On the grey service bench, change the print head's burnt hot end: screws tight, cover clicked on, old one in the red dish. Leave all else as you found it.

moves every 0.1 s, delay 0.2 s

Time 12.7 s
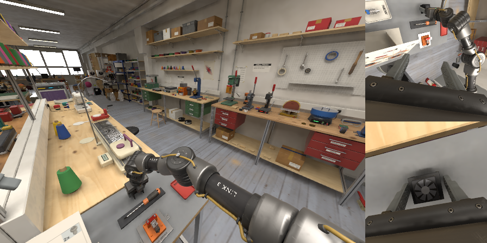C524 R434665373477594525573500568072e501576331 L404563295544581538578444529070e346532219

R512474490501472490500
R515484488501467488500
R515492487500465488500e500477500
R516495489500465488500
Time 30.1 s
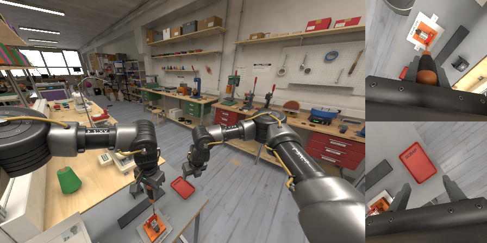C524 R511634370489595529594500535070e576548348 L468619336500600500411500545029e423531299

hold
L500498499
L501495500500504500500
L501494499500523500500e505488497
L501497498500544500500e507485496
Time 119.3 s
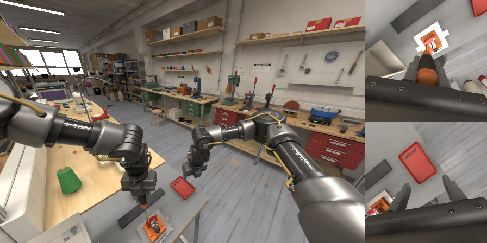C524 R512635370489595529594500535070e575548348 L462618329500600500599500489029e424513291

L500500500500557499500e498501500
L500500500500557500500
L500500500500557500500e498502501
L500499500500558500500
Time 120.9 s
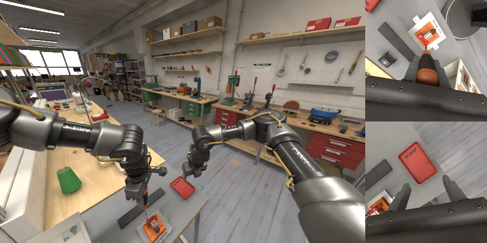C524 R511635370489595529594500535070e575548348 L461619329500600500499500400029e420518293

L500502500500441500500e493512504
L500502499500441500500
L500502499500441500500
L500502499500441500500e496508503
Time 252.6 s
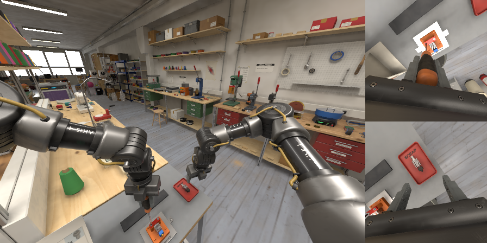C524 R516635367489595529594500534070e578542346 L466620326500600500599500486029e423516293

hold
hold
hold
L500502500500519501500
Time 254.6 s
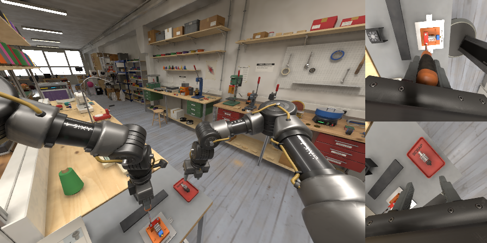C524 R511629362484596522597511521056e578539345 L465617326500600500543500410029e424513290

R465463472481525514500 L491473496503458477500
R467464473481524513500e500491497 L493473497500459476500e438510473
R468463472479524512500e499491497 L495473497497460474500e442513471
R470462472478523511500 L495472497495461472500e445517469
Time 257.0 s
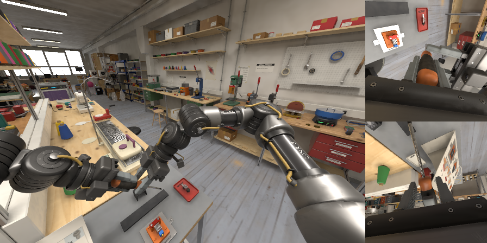C524 R460592324438575478544510411042e566539347 L458588323560570538566429525029e365527263

R500500499500500500460
R500500499500500500460
R500500500500500500460
R501500500500500500472
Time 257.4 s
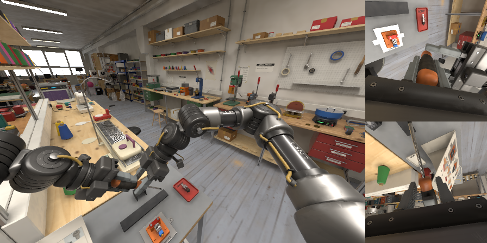C524 R460592324438575478544511411035e565539347 L458588323560570538566429525029e365527263

hold
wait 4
L500500500500500500529
hold
hold
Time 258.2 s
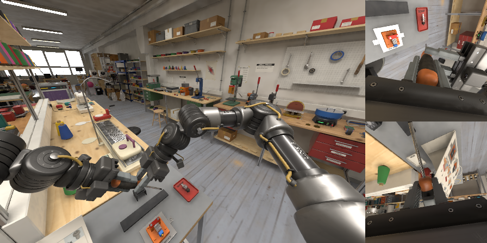C524 R460592324438575478544511411026e565539347 L458588323560570538566429525029e365527263

hold
hold
hold
L494491495
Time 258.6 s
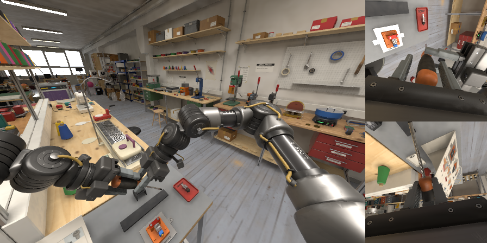C524 R460592324438575478544510411026e565539347 L458588323560570538566429525058e365527263

L482477487
L471468480500500500512e482485459
R499499498 L465467477500500501500e482486454
R499504501505494500500 L461471476500500503500e484490454
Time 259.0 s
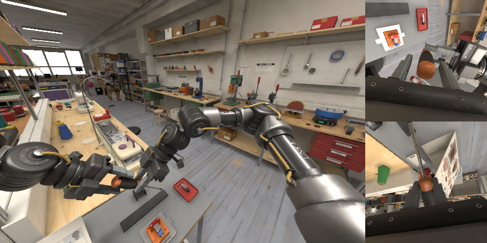C524 R460592324437575478544510411026e565539347 L453582319560570538566429525058e362525258

R499512506514482501500 L459478477499500504500e485495455
R498519511520473501500 L457484478499499505500
R498521513523470500500 L454487478498499506500
R498521513524469500500 L452488476498499507500
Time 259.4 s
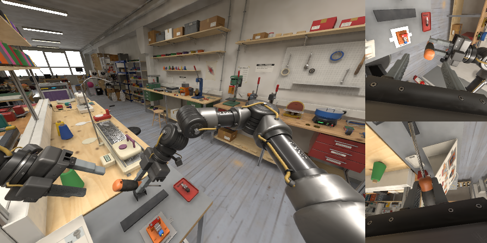C524 R460596326441577477558522421026e564539348 L437571311557572539569432525070e354521239

R498520511523469501500 L453488475499499507500
R499521511522469501500e482492497 L453488475499498507500e495502463
R499520511521469500500 L454489476498498507500e497501466
R499520512520468499500 L465491482498499505500
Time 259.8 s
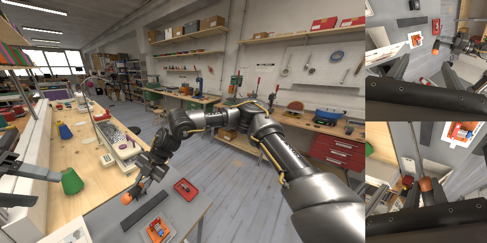C524 R459604330449584479582540459026e557538347 L420566302551577539573438527070e350522222

R498520513519466499500 L481496491499500503500
R498521513518466499500
R499521513517466499500
R499520512517465499500
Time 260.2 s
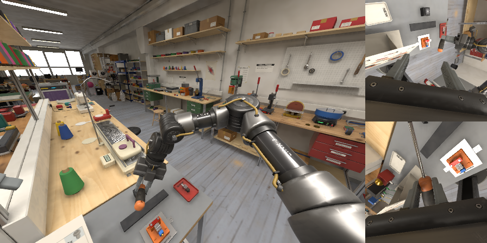C524 R458613336460590483588543519026e548535346 L405563295545581539577443529070e348524212

R499519511516465498500
R499519511515465498500e474494492
R498520512513465497500e474494491
R498520512512464497500
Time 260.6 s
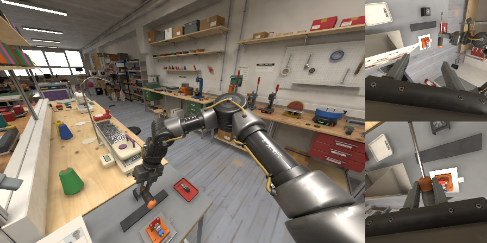C524 R457622340470595487567531568026e538533344 L405563295544581538577444529070e348523212

R499520512511464496500
R499520512510464496500
R499520512510463496500
R499519511509463496500e479514495
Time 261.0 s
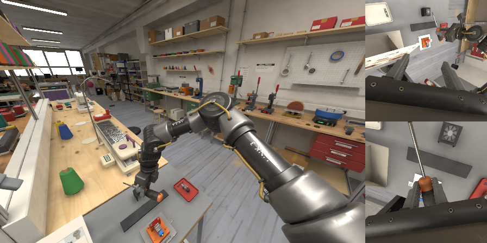C524 R457631346481598490525514596026e527532340 L405563295544581538577444529070e349523212

R498519511507463496500e480519496
R499521512506463495500e478522495
R499523513507463494500e477524494
R499528511506467495500e479529495
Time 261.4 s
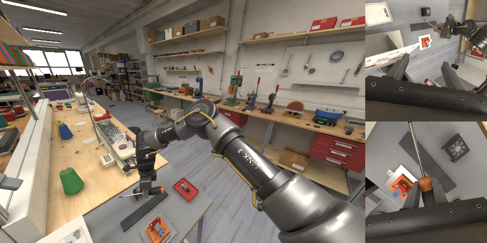C524 R457638350490599494478504598026e517537338 L405563295544581538577444529070e349523212

R499534507504476496500e486534498
R499538503502486498500e491539500
R499540502501494499500e494541501
R500535501
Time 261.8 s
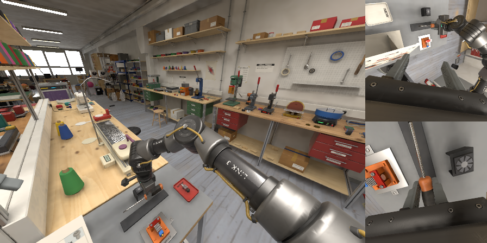C524 R456652355499600499436501577026e509549336 L405563295545581538577444529070e349523212

R501526500
R500514500
Re501508500
R500502499
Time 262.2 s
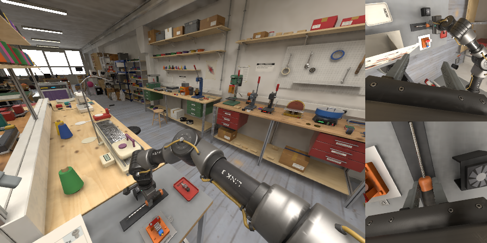C524 R456664355500600499434501575026e506561335 L405561295545581538577444529070e349523211

hold
hold
hold
R500502499500500500526
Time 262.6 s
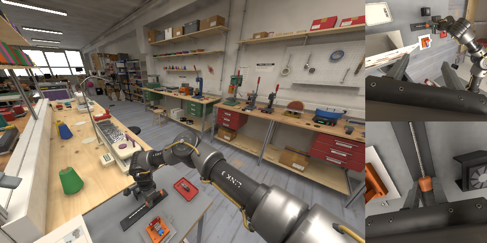C524 R456664355500600500434500575026e506563336 L405562295544581538577444529070e349523212

hold
hold
hold
hold
hold
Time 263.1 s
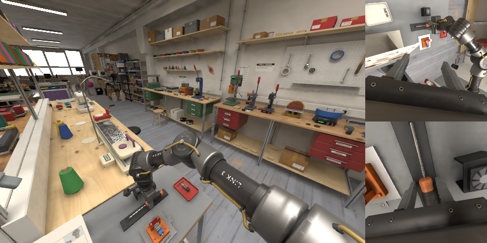C524 R456665355500600499434500575048e506563336 L405562295545581538577444529070e349523212

R500496500
R500482501500501501500
R499467502501505501528
R494468506502516503500
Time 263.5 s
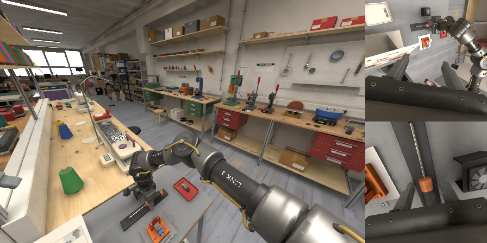C524 R456664355500600499434500575052e506563336 L405561295545581538577444529070e349523212

R488479508502527506500
R485491510502533507500
R485497512503535508500
R485500512503536508500
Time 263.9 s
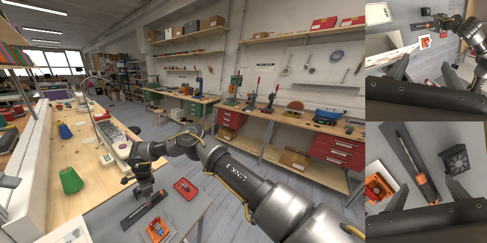C524 R453653358494600503456495590080e509557338 L405561295545581538577444529070e349523212

R485501512502535508500
R485501512501534509500
R485500511501534510500
R485500512501535511500
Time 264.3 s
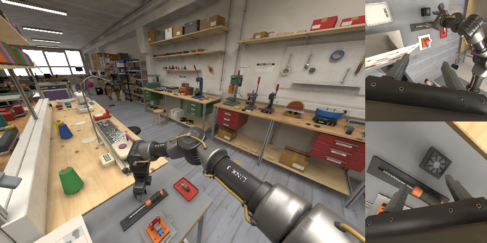C524 R447653362488599510501490599080e510561338 L405562295545581538577444529070e349523212

R485500512500535512500
R485500512499534512500
R487500512499532511500
R492500507500520507500
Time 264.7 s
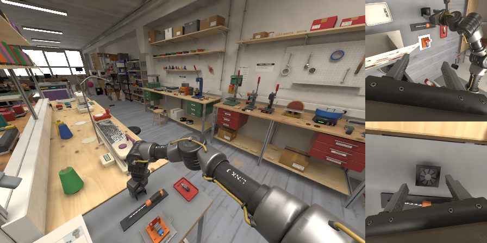C524 R440653368479596520555495583080e510566338 L405562295544581538577444529070e349523212

R497500502
hold
hold
hold
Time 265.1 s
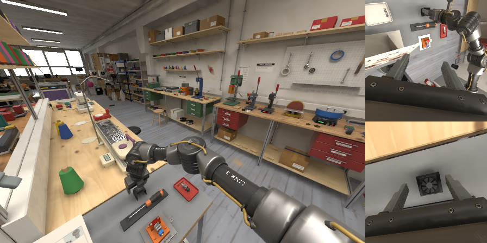C524 R437653370477594525574500568080e509570337 L405562295545581538577444529070e349523212

R502511501500499501491
R504521502
R504526502
R502523501
R500517500
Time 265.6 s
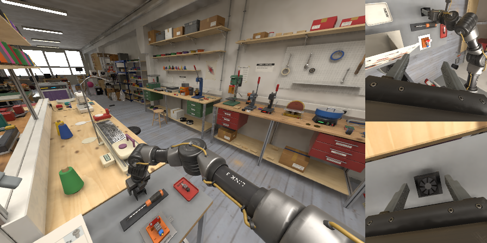C524 R438657371476594525573501568071e510572337 L405562295545581538577444529070e349523212

R499510499
hold
hold
R501500500
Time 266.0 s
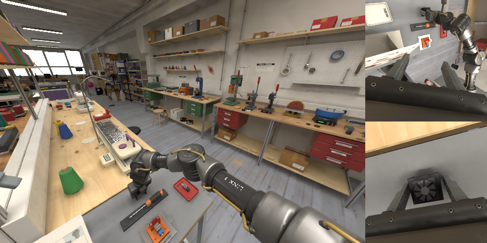C524 R438664371476594525573501568071e509577336 L405562295544581538577444529070e349523212

R501500501500500500460
R501500500500500500460
R500500500500500500460
R500499500500500500460
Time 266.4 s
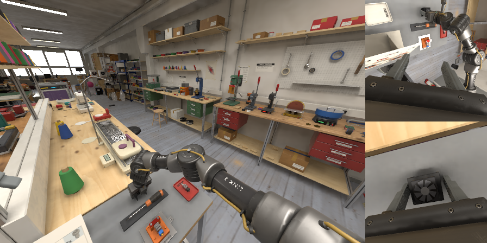C524 R438665371476594525573501568071e509577336 L405562295544581538577444529070e349523212

R500499500500500500490
R500500499500500500490
R500500500500500500490
hold
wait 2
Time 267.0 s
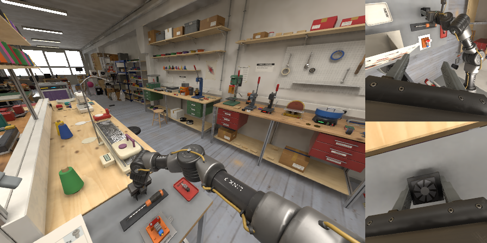C524 R438665371476594525573501568055e509577336 L405562295545581538577444529070e349523212

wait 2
R501488500
R501476499
R501464500
R503459497
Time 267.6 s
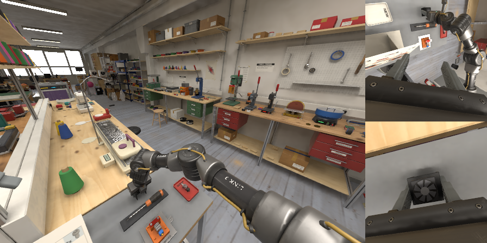C524 R439662371476594525573501568055e510576336 L405562295545581538577444529070e349523212

R511463486
R521475473
R529487463
R534496458
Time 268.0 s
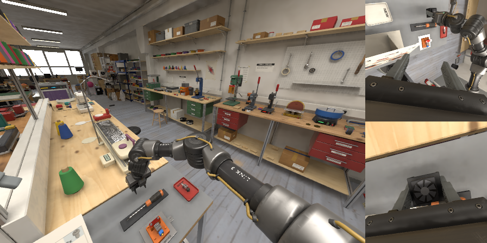C524 R441647367476594525573500568055e515567340 L405562295545581538577444529070e349523212

R535501455e523493509
R535501454e517484507
R534501454500500499500e510479503 Le500500501
R534502454e505482501
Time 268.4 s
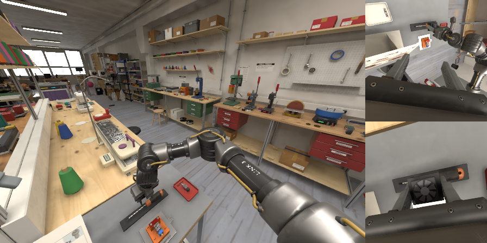C524 R454644349475594525573501568055e526564345 L405561295545581538577444529070e348523212

R532503459e499483499
R527505466e496487498
R517508478499500500500e495496498
R507510491
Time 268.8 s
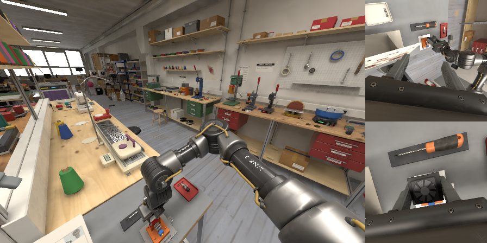C524 R467645331476594526573500568055e529557346 L405562295545581538577444529070e349523212

hold
hold
hold
hold
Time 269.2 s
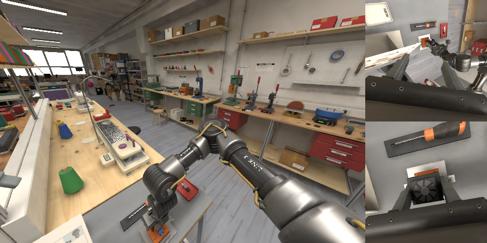C524 R470647327476594525573501568055e529556346 L405561295545581538577444529070e349523212

R500504499500501500500
R500508499
R500512499
R500512500
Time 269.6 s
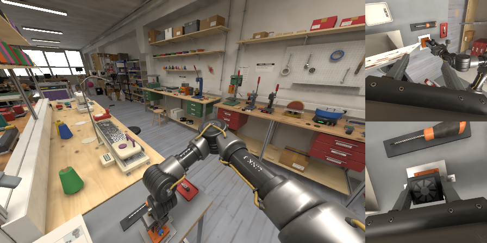C524 R470648327476594525574501568055e528556346 L405561295544581538577444529070e349523212

R500513500
R500512500
R500508499
hold
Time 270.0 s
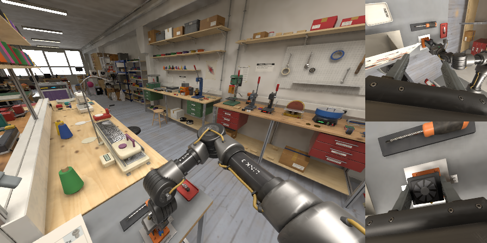C524 R470653327476594525574501568055e528561346 L405561295544581538577444529070e349523212

hold
hold
R500505500
R500511500
R500512499
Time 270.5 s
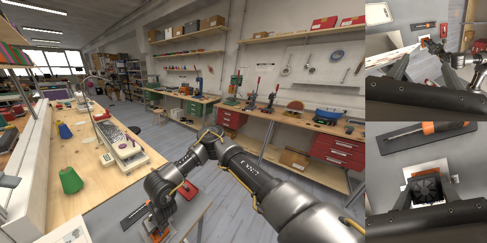C524 R470655327476594525574501568055e528563346 L405561295544581538577444529070e349523212

R500510499
R499509499
R499511499
hold
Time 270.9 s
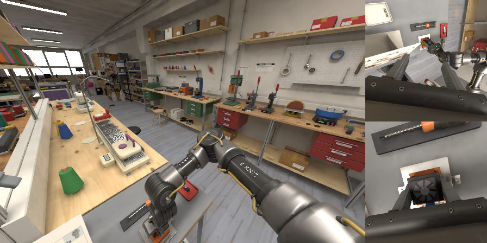C524 R470658327476594525574501568055e528566346 L405561295544581538577444529070e348523212

hold
R499508499
R499505499
R499501499
